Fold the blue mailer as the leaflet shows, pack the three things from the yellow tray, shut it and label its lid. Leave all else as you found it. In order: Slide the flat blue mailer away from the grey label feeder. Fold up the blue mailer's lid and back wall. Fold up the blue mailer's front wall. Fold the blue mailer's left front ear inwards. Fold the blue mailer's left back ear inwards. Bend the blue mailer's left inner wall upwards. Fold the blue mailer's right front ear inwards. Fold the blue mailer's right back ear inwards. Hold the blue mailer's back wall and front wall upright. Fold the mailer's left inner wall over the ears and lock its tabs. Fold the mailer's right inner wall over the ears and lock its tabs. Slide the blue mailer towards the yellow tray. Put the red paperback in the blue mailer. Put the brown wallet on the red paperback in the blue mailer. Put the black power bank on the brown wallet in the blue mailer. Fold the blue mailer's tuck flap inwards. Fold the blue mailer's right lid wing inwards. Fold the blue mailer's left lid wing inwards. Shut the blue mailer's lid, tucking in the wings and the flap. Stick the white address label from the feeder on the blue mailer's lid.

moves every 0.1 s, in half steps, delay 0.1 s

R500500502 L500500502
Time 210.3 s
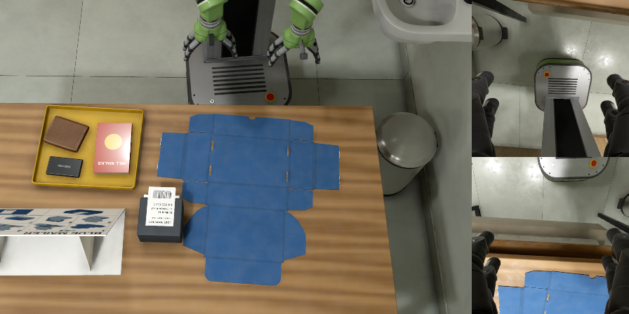C566 R495862496500600500600500509126t518426647i518574647m482574647r482426647e478827566 L560871498500600500400500491126t518574647i518426647m482426647r482574647e576830570

R500494502 L500494502
R500482502e500484500 L500484502e500484500
R500474502e500476500 L500476502e500476500
R500478502e500480500 L500478502e500478500
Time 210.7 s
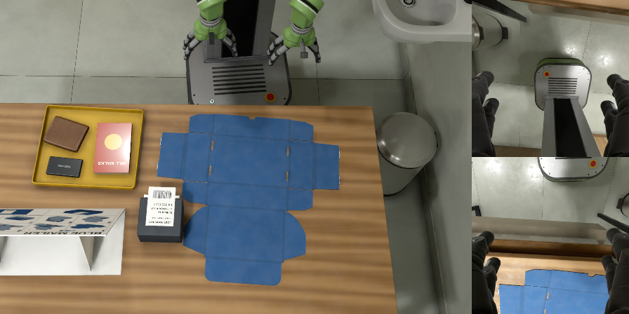C566 R495859496500600500600500509126t518426647i518574647m482574647r482426647e478825566 L560869498500600500400500491126t518574647i518426647m482426647r482574647e576828570

Re500488500
hold
hold
hold
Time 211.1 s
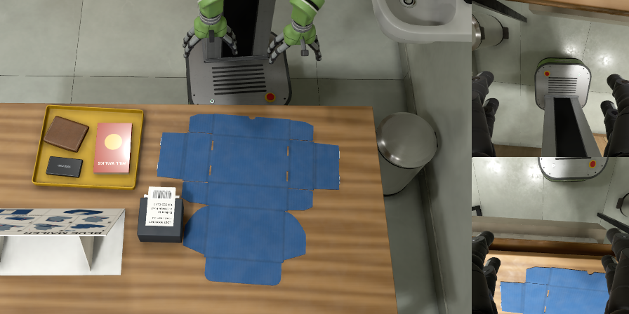C566 R495857496500600500600500509126t518426647i518574647m482574647r482426647e478822566 L560867498500600500400500491126t518574647i518426647m482426647r482574647e576826570

hold
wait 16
R500486502t500501500i500499500m500499500r500501500 L500484502t500499500i500501500m500501500r500499500
R500476502498500500500t500507500i500494500m500494500r500506500 L500472502t500493500i500507500m500507500r500493500
R500482502t500512500i500488500m500488500r500512500 L500478502t500488500i500512500m500512500r500488500
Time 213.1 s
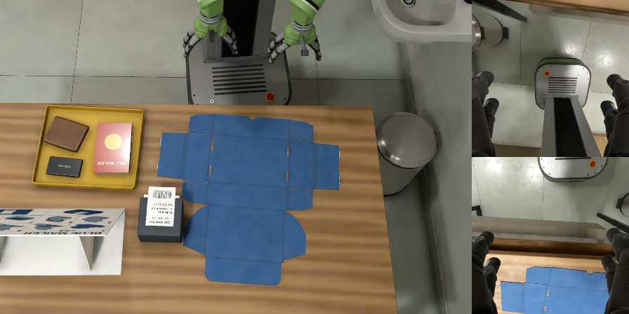C566 R495856496500600500600500509126t518426647i518573647m482573647r482427647e478821566 L560866498500600500400500491126t518574647i518426647m482426647r482574647e576825570

Rt500511500i500489500m500489500r500511500 Lt500489500i500511500m500511500r500489500
Rt500508499i500490499m500490499r500510499 Lt500491500i500511500m500511500r500489500
Rt500506500i500489500m500489500r500511500 Lt500494500i500511500m500511500r500489500
Rt500505500i500489500m500489500r500511500 Lt500496500i500511500m500511500r500489500
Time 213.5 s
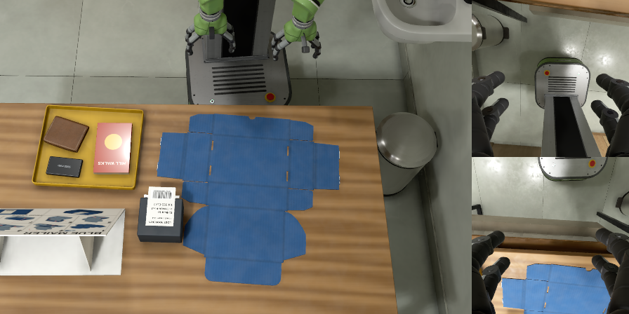C566 R495854496500600499600500509103t518440647i518560647m482560647r482440647e478820566 L560863498500600500400500491104t518560647i518440647m482440647r482560647e576823570

Rt500506500i500495500m500495500r500505500 Lt500495500i500511500m500511500r500489500
Rt500507500i500496500m500496500r500504500 Lt500493499i500511496m500511496r500489496
Rt500499500 Lt500492500i500511492m500511492r500489492
Rt500504501i500486500m500486500r500514500 Lt500491500i500505495m500505495r500495495
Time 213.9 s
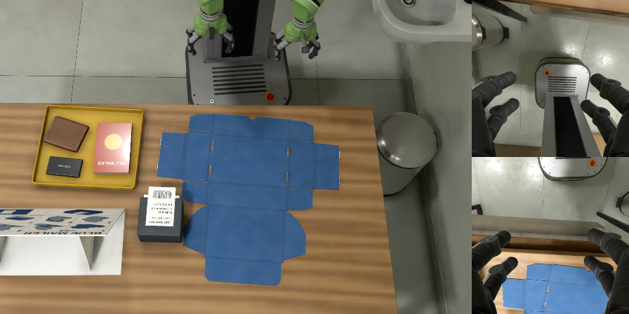C566 R495854496500600499600500509086t518448647i518550647m482550647r482450647e478820566 L560863498500600500400500491082t518553647i518455646m482455646r482545646e576823570

Rt500501500i500499500m500499500r500501500 Lt500491496i500503495m500503495r500497495
Rt500504500i500497500m500497500r500503500 L500498502t500491493
Ri500505500m500505500r500495500 Lt500497499i500506497m500506497r500494497
Lt500500499i500500499m500500499r500500499
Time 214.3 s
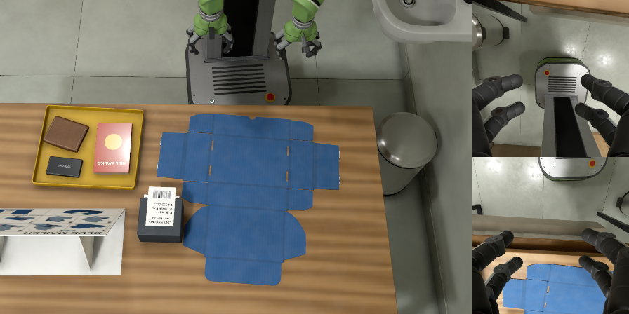C566 R495854496500600499600500509079t518450647i518545647m482545647r482455647e478820566 L560863498500600500400500491063t518540643i518462639m482462639r482538639e576823570

R496500501t500501500 Lt500497499i500503500m500503500r500497500
R492502499498498502500 Lt500491498i500509499m500509499r500491499
R485504496497498506500 Lt500499497i500498501m500498501r500502501
R477506493495498511500 Lt500502497
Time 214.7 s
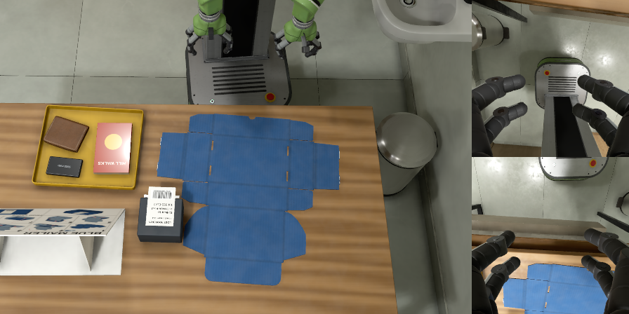C566 R495854496499600499600501510080t518451647i518547647m482547647r482453647e478820566 L560863498500600500400500491054t518536641i518467638m482467638r482533638e576823570

R468508490494496515500
R462510487494494519500e499502504
R453510484493494523500e499502504
R447508481491492525500e499504504
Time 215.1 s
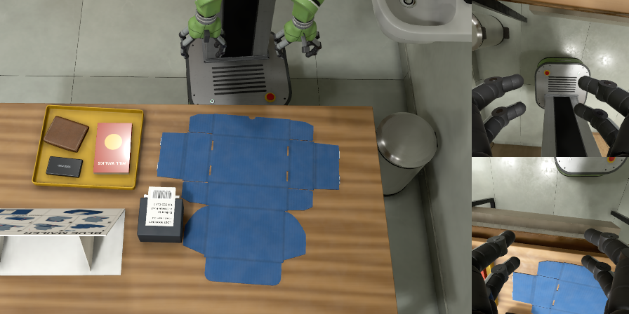C566 R488856493489599495599512512080t518452647i518548647m482548647r482452647e478821566 L560863498500600500400500491059t518538638i518463639m482463639r482537639e576823570

R440508478490490530500
R436504474488490534500
R431500471487488538500
R427494467487486540500e499512508
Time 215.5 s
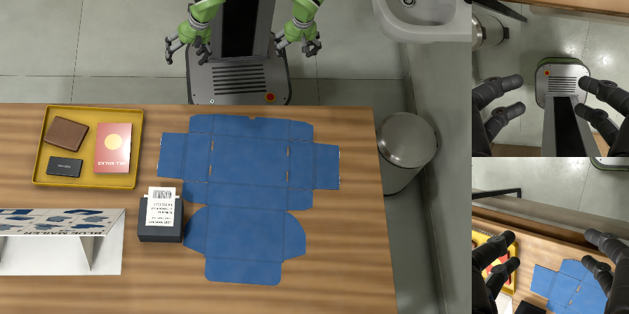C566 R477858489472595489594529517080t518452647i518548647m482548647r482452647e477823567 L560863498500600500400500491060t518538638i518462639m482462639r482538639e576823570

R424488464486484544500e497508508
R424482462486482546500
R426474460487480550500
R430464457487478554500
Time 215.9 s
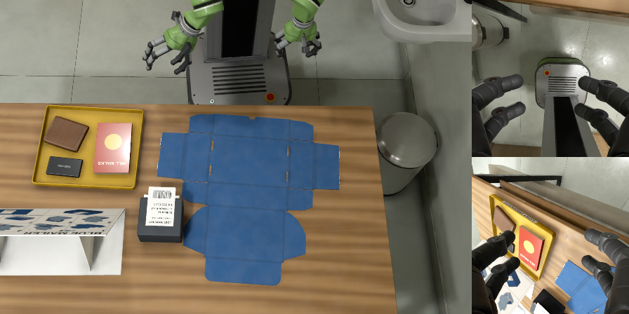C566 R458856480444579475576561523080t518452647i518548647m482548647r482452647e477826568 L560863498500600500400500491060t518538638i518462639m482462639r482538639e576823570

R434458456487476556500
R442452455488474558500 L500500502
R453450454490470562500
R468448454494466563500
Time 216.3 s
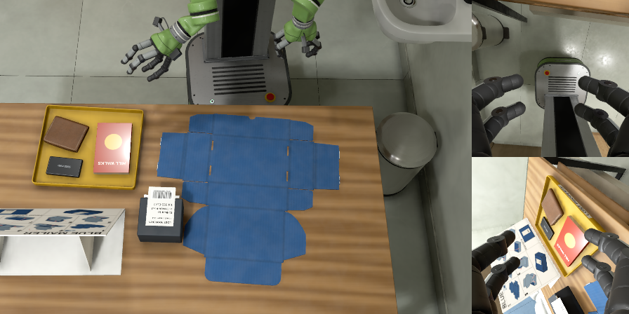C566 R443846469424550458542587527080t518452647i518548647m482548647r482452647e477830570 L560863498500600500400500491060t518538638i518462639m482462639r482538639e576823570

R484448454497464565500
R502452453501462566500
R522460451505458566500
R541468448509454567500
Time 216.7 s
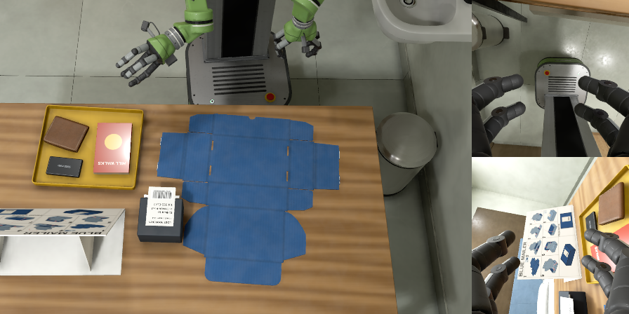C566 R439835458423513437490595531080t518452647i518548647m482548647r482452647e477834573 L560863498500600500400500491060t518538638i518462639m482462639r482538639e576823570

R560474448511452569500
R575482445516452571500
R590486446518452572500
R600488448516450575500
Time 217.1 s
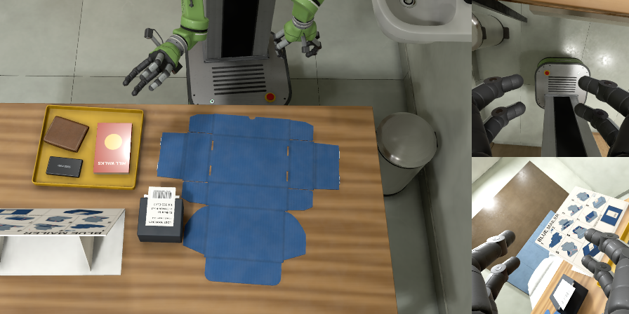C566 R449829447444489418443578528080t518452647i518548647m482548647r482452647e477837575 L560863498500600500400500491060t518538638i518462639m482462639r482538639e576823570

R607490453515452579500
R610490459513454583500
R610492465510454585500
R605498474506456588500e502544469
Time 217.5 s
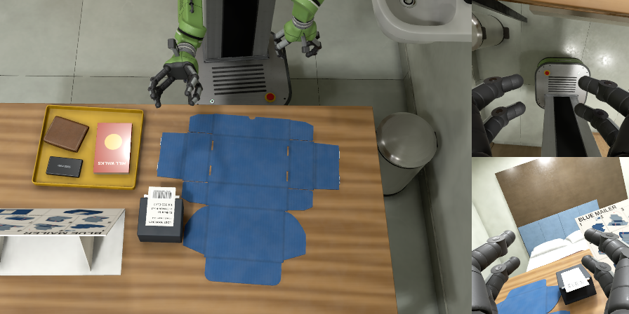C566 R475826435490480403403523505080t518452647i518548647m482548647r482452647e478840573 L560863498500600500400500491060t518538638i518462639m482462639r482538639e576823570

R599506483502458591500
R592512492498458589500
R579524499498460587500
R565534505496460587500
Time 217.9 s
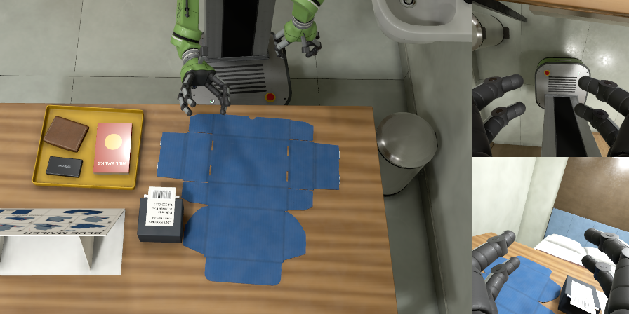C566 R497829430530489405411460476080t518452647i518548647m482548647r482452647e478847566 L560863498500600500400500491060t518538638i518462639m482462639r482538639e576823570

R552542509493462586500
R536546513493462584500
R520552515495462581500
R506552517496464577500
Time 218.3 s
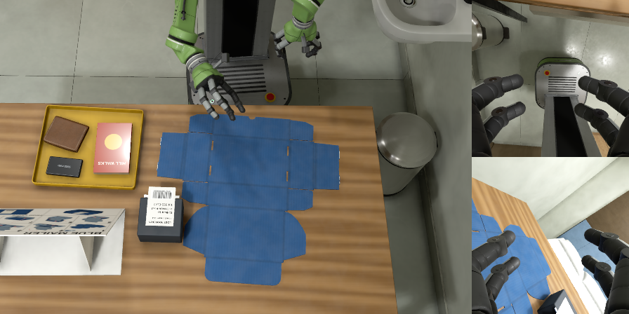C566 R509838432554513417460417461080t518452647i518548647m482548647r482452647e478847559 L560863498500600500400500491060t518538638i518462639m482462639r482538639e576823570

R494552519496466575500
R482550519497466571500
R472546518499466567500
R464542519501468564500
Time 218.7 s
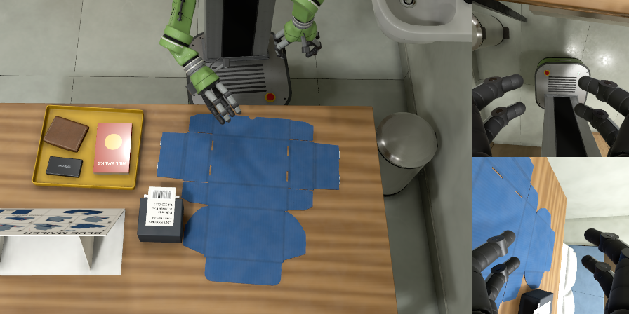C566 R508851436558542431520410462080t518452647i518548647m482548647r482452647e477846553 L560863498500600500400500491060t518538638i518462639m482462639r482538639e576823570

R458536520500470561500
R454530518501472554500
R452526517503474550500
R450520517504476548500
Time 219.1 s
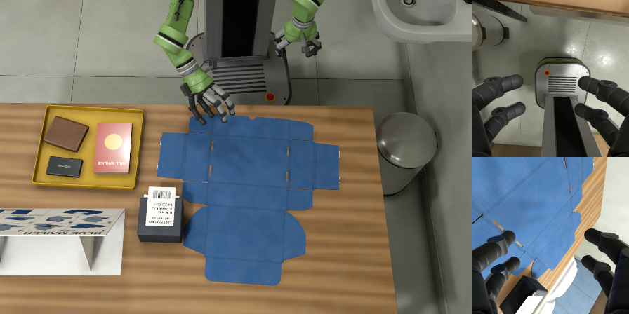C566 R499860440548566443565429472080t518452647i518548647m482548647r482452647e476844548 L560863498500600500400500491060t518538638i518462639m482462639r482538639e576823570

R450516517506478544500
R452512515505480538500
R455508514505482534500
R459504514504484530500
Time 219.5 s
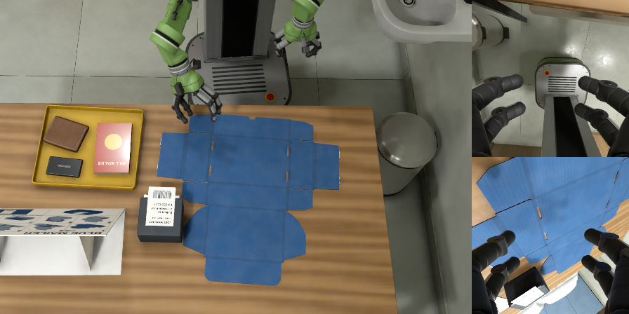C566 R488864443533581452588454484080t518452647i518548647m482548647r482452647e476843544 L560863498500600500400500491060t518538638i518462639m482462639r482538639e576823570

R463502511505486525500
R471500508505490522500
R477500507504492518500
R483500506502494512500
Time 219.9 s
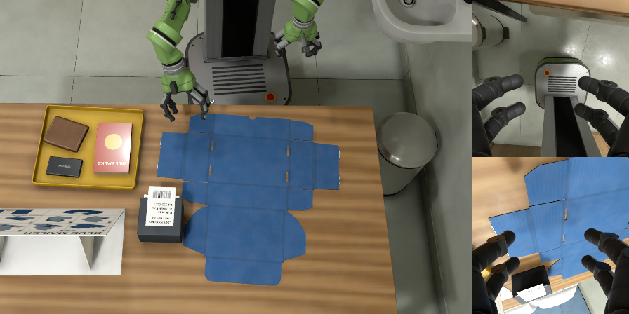C566 R479865445522588458596473493080t518452647i518548647m482548647r482452647e475842542 L560863498500600500400500491060t518538638i518462639m482462639r482538639e576823570

R489498506501496508500
hold
hold
hold
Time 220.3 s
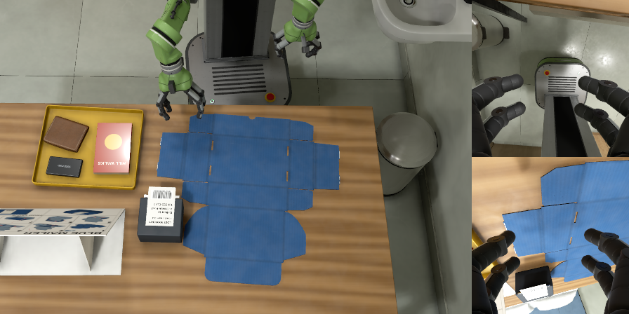C566 R476866446518590459598479496080t518452647i518548647m482548647r482452647e475841541 L560863498500600500400500491060t518538638i518462639m482462639r482538639e576823570

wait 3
R501498504
hold
Re499532480
hold
hold
L502500502
L506500499497496496500
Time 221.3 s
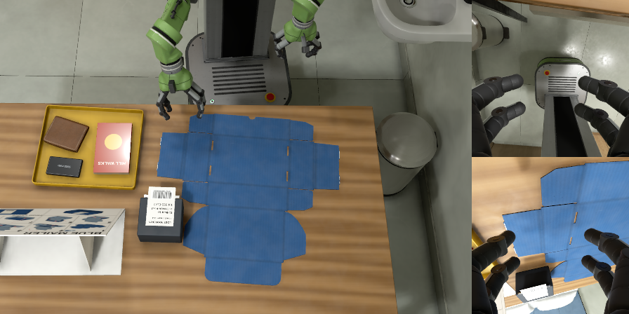C566 R476865446517590460598479495080t518452647i518548647m482548647r482452647e475841541 L560863498500600500400500491060t518538638i518462639m482462639r482538639e576823570

L514502496495492495500
L519502491495490491500
R502498502 L525502489492488489500e500500500
L530504486490484485500e501500504
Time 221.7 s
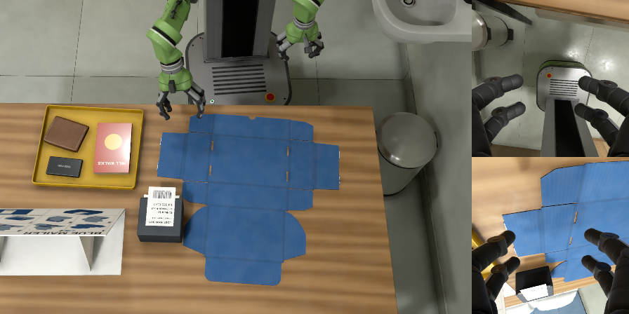C566 R476865446517590460598479495080t518452647i518548647m482548647r482452647e475841541 L563863497504600498401504486060t518538638i518462639m482462639r482538639e576824570

L536504483488480483500e501502504
L541502478483478482500e501502504
L547498473481476480500e501502504
L551496471477474479500e501504504
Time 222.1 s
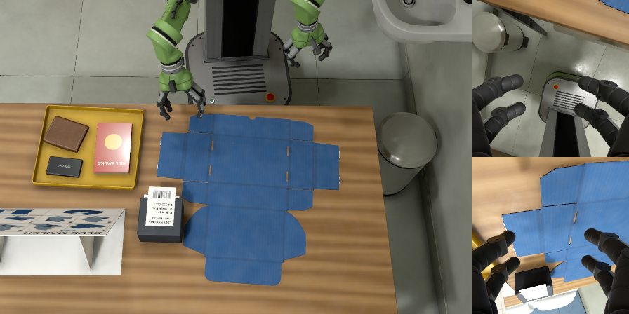C566 R477865446517590460598479495080t518452647i518548647m482548647r482452647e475841541 L570864493514599492404512474060t518538638i518462639m482462639r482538639e576824571

L552494467473472477500e501506506
L554488464467470478500e501504508
L555482460463470477500e501504508
L555476456457470478500e501506508
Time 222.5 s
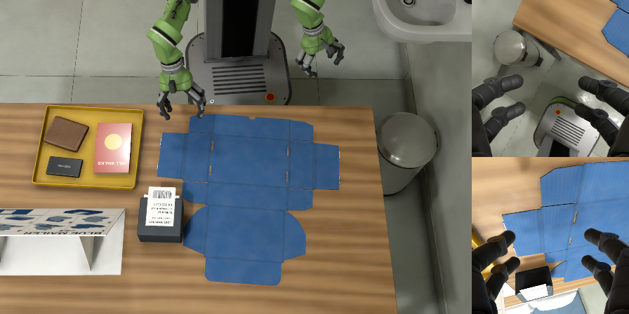C566 R477865446517590460598479496080t518452647i518548647m482548647r482452647e475841541 L581863486532593480414519453060t518538638i518462639m482462639r482538639e576825572

L550470455453472480500e501506510
L546462451447476483500e501506510
L541456448444478487500e501508510
Re500500498 L533450449440482490500e501510510
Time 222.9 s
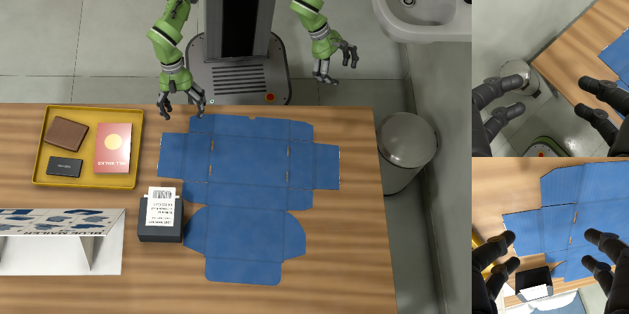C566 R477865446517590460598479495080t518452647i518548647m482548647r482452647e475842541 L594856474553574459431510428060t518538638i518462639m482462639r482538639e576826573

L523446448436486492500e502508512
Re500498500 L513442448433492497500e502508512
Re500496500 L501440447434500501500e502510514
L487436451432506505500e502508514
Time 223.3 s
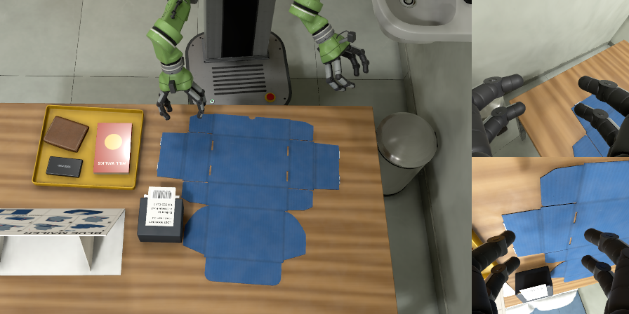C566 R477865446517590460598479495080t518452647i518548647m482548647r482452647e475842541 L600844461561548438439478423060t518538638i518462639m482462639r482538639e577827575

L473438453433514511500e504506514
Re500498500 L460442457436522517500e502510514
L447446463440528520500e502508514
Re500496500 L433450469447536523500e502508514
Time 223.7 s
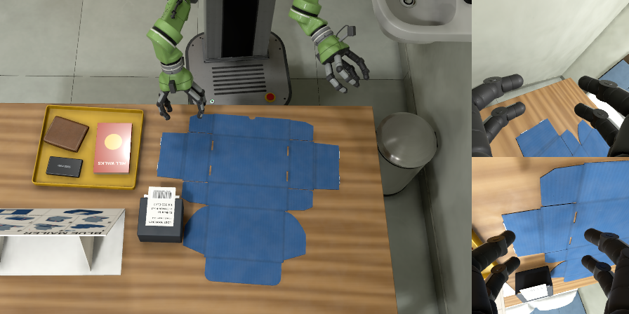C566 R477865446517590459598479496080t518452647i518548647m482548647r482452647e475841541 L595831450553518417438442448060t518538638i518462639m482462639r482538639e577829577

L420456472453544525500e502508512
Re500498500 L406460476460552519500e501510508
L394468478469558506500e500510500
Re500498500 L390480478478560489500e497512490
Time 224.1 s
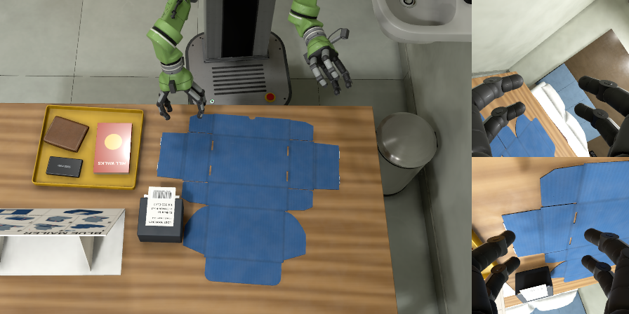C566 R477865446517590460598479495080t518452647i518548647m482548647r482452647e475841542 L577821443524493403441420490060t518538638i518462639m482462639r482538639e578830579

L390500480490558473500
L393520484499556464500
Re500498500 L398538490507554461500e494508471
Re500496500 L408550494516550466500e495508466
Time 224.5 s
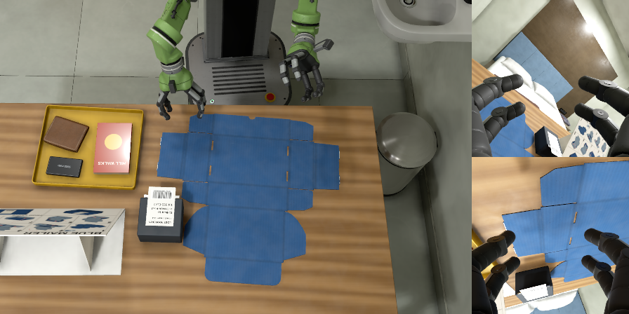C566 R477865446517590460598479495080t518452647i518548647m482548647r482452647e475840542 L555819439487484402434428520060t518538638i518462639m482462639r482538639e577832575

Re500496500 L423560496524546470500e495504462
L437562500531540474500e494498458
Re500498500 L456566502537532477500e496496458
L476568503543524476500e496494458
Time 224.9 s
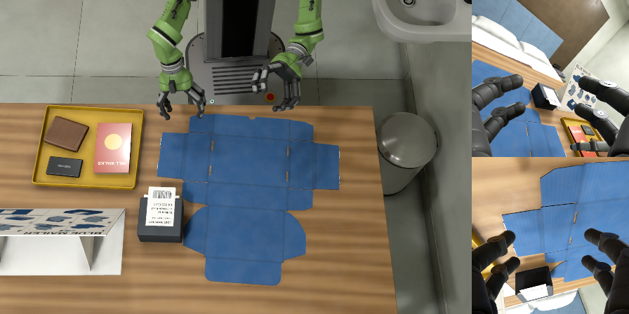C566 R477865446517590460598479495080t518452647i518548647m482548647r482452647e475840542 L534833437450507414428441537060t518538638i518462639m482462639r482538639e576833568

L495568507545516476500e497492460
L513568508545508474500e497490462
R500498502 L527564508543502474500e497490464
Re500498498 L540558509541496474500e497490464
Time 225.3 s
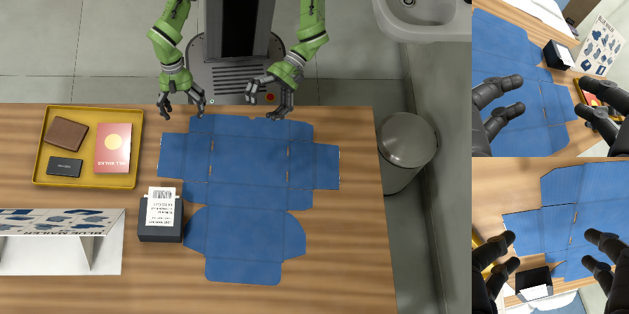C566 R477865446517590460598479495080t518452647i518548647m482548647r482452647e475840542 L531847438444537426424443530060t518538638i518462639m482462639r482538639e575832560

L548550510539490473500e497490466
L554542511537486473500e498490470
L556532513533484475500e498490472
L556526513527484478500e499490476
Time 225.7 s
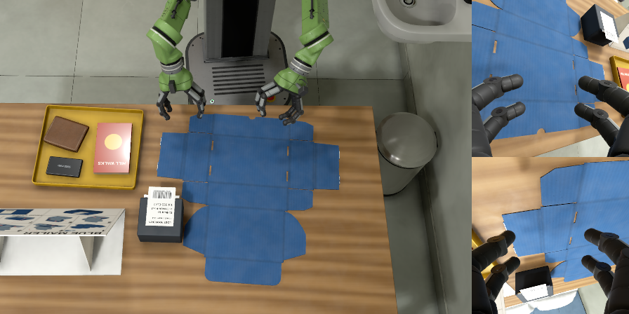C566 R477865446517590460598479495080t518452647i518548647m482548647r482452647e475840542 L542861440459569441411454508060t518538638i518462639m482462639r482538639e575830554

L554518511523484479500e499490478
L550512511520484481500e499492480
L546508512518484483500e500494482
L540506509514486486500
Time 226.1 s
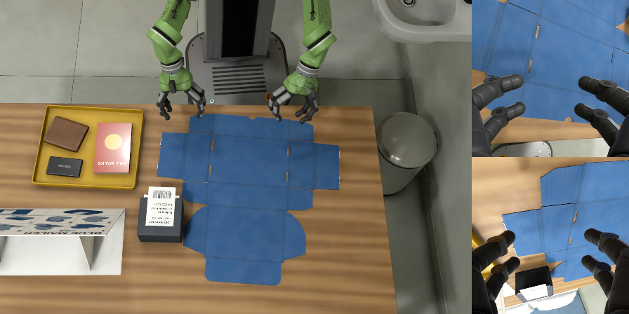C566 R477865446517590460598479495080t518452647i518548647m482548647r482452647e475839542 L554866443477584451406468490060t518538638i518462639m482462639r482538639e575828549

L531502508511490488500
L523500507507492491500
L513498504503496494500
L504498503
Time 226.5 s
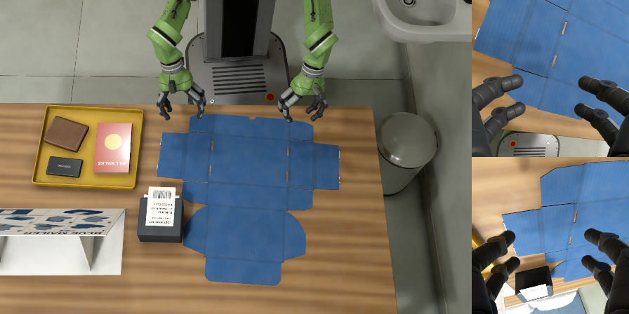C566 R477865446517590460598479495080t518452647i518548647m482548647r482452647e475840542 L561868444487589456405477480060t518538638i518462639m482462639r482538639e575827547

hold
L500500502
hold
hold
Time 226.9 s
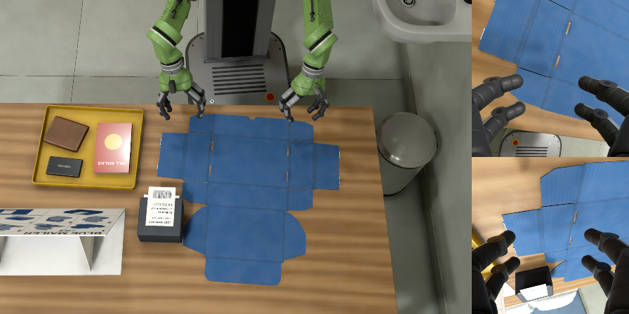C566 R477865446517590460598479495080t518452647i518548647m482548647r482452647e475840542 L562868445490590457405479479060t518538638i518462639m482462639r482538639e575827547

B505503497
B516511492
B529520485
B538526480
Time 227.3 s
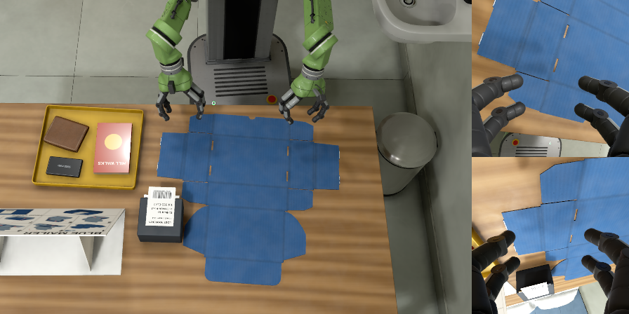C566 R477865444517589459597478494080t518452647i518548647m482548647r482452647e477839540 L562867441490589456404479480060t518538638i518462639m482462639r482538639e576827544

B542529478
B540527480
B532521484
B519512490
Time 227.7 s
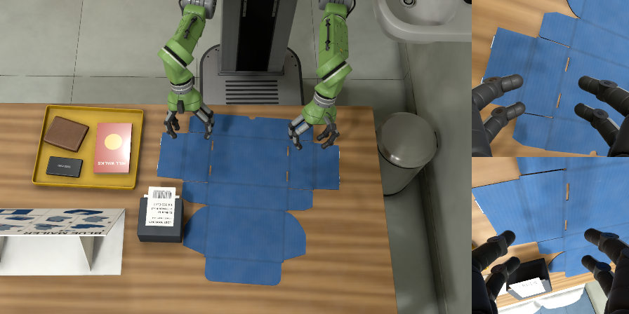C566 R483866429514590459597480488080t518452647i518548647m482548647r482452647e487839527 L568869421486590458403478486060t518538638i518462639m482462639r482538639e586827525

hold
hold
hold
hold
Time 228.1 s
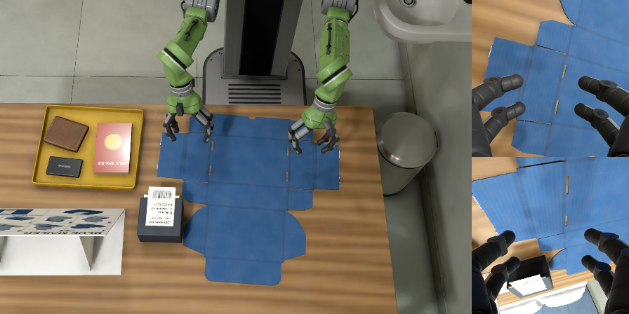C566 R482865428514590458597479487080t518452647i518548647m482548647r482452647e489840524 L567867419486590458403479487060t518538638i518462639m482462639r482538639e589827520

hold
hold
hold
hold
